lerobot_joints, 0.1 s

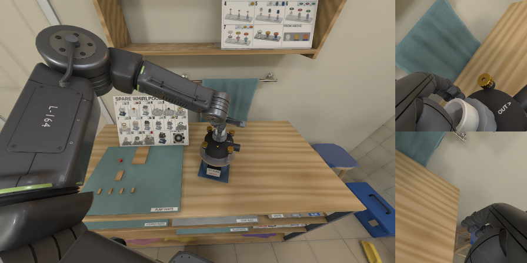R joints 27 104 -3 120 96 -72 30, 419 -385 383, 0 0 -100, 100 0 0, 81, tips 13 -10 103, 18 89 104, 3 90 105, -11 90 102, -24 88 86. L joints 123 25 -124 109 72 -58 91, 538 60 251, 1 0 -100, -100 0 -1, 62, tips 13 -2 104, 20 -76 106, 5 -77 105, -9 -34 56, -18 -33 50. Torso joints 718. Base. Head 18 42. Camera 133 25 615, 71 23 -67, 31 -95 0
{"right_j1.pos": 27.4, "right_j2.pos": 104.1, "right_j3.pos": -3.3, "right_j4.pos": 119.7, "right_j5.pos": 96.0, "right_j6.pos": -71.9, "right_j7.pos": 29.5, "right_grip.pos": 100, "right_thumb_x.pos": 12.5, "right_thumb_y.pos": -10.4, "right_thumb_z.pos": 103.3, "right_index_x.pos": 17.8, "right_index_y.pos": 89.0, "right_index_z.pos": 104.3, "right_middle_x.pos": 3.3, "right_middle_y.pos": 89.6, "right_middle_z.pos": 105.3, "right_ring_x.pos": -10.6, "right_ring_y.pos": 89.9, "right_ring_z.pos": 102.2, "right_little_x.pos": -23.7, "right_little_y.pos": 87.8, "right_little_z.pos": 85.8, "left_j1.pos": 123.3, "left_j2.pos": 24.6, "left_j3.pos": -124.4, "left_j4.pos": 109.5, "left_j5.pos": 72.2, "left_j6.pos": -57.8, "left_j7.pos": 91.5, "left_grip.pos": 76, "left_thumb_x.pos": 13.1, "left_thumb_y.pos": -2.3, "left_thumb_z.pos": 104.5, "left_index_x.pos": 19.6, "left_index_y.pos": -76.3, "left_index_z.pos": 105.6, "left_middle_x.pos": 5.2, "left_middle_y.pos": -76.8, "left_middle_z.pos": 105.4, "left_ring_x.pos": -8.8, "left_ring_y.pos": -34.1, "left_ring_z.pos": 55.5, "left_little_x.pos": -18.0, "left_little_y.pos": -33.1, "left_little_z.pos": 49.9, "t1.pos": 718.4, "forward.pos": 0.0, "left.pos": 0.0, "turn_left.pos": 0.0, "pan.pos": 17.9, "tilt.pos": 41.9}

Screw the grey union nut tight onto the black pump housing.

{"right_j1.pos": 27.3, "right_j2.pos": 104.1, "right_j3.pos": -3.2, "right_j4.pos": 119.7, "right_j5.pos": 96.0, "right_j6.pos": -71.9, "right_j7.pos": 29.5, "right_grip.pos": 100, "right_thumb_x.pos": 12.5, "right_thumb_y.pos": -10.3, "right_thumb_z.pos": 103.3, "right_index_x.pos": 17.8, "right_index_y.pos": 89.0, "right_index_z.pos": 104.3, "right_middle_x.pos": 3.3, "right_middle_y.pos": 89.6, "right_middle_z.pos": 105.3, "right_ring_x.pos": -10.6, "right_ring_y.pos": 89.9, "right_ring_z.pos": 102.2, "right_little_x.pos": -23.7, "right_little_y.pos": 87.8, "right_little_z.pos": 85.8, "left_j1.pos": 123.3, "left_j2.pos": 24.6, "left_j3.pos": -124.4, "left_j4.pos": 109.4, "left_j5.pos": 72.2, "left_j6.pos": -57.8, "left_j7.pos": 91.4, "left_grip.pos": 65, "left_thumb_x.pos": 13.1, "left_thumb_y.pos": -7.1, "left_thumb_z.pos": 104.5, "left_index_x.pos": 19.6, "left_index_y.pos": -72.3, "left_index_z.pos": 105.6, "left_middle_x.pos": 5.2, "left_middle_y.pos": -71.9, "left_middle_z.pos": 105.4, "left_ring_x.pos": -8.9, "left_ring_y.pos": -34.1, "left_ring_z.pos": 55.7, "left_little_x.pos": -18.2, "left_little_y.pos": -32.4, "left_little_z.pos": 49.7, "t1.pos": 718.3, "forward.pos": 0.0, "left.pos": 0.0, "turn_left.pos": 0.0, "pan.pos": 17.9, "tilt.pos": 41.9}
